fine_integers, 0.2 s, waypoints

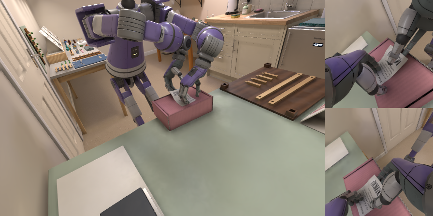R 428 -45 896, 69 -32 -65, -71 -51 -49, 52, tips 11 2 124, 19 74 128, 4 63 127, -13 56 122. L 515 -37 877, 2 5 -100, 30 95 6, 47, tips 15 -16 124, 21 -78 126, 4 -78 126, -12 -78 121. Base. Camera 949 -505 1261, -68 48 -56, 64 75 -14
42838,-4479,89551,-23151,14963,-12580,5201,1072,162,12436,1880,7415,12779,359,6311,12670,-1252,5620,12194,51523,-3686,87692,4760,30908,860,4740,1500,-1564,12432,2094,-7796,12553,430,-7811,12566,-1225,-7843,12146,0,0,0

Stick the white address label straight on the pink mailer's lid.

42560,-4363,89618,-23240,14862,-12497,5278,1061,228,12424,1880,7454,12778,371,6293,12577,-1254,5659,12197,51531,-3558,87269,4736,30933,1033,4826,1513,-1558,12433,2106,-7816,12529,380,-8031,12609,-1230,-7842,12142,-4,-34,2
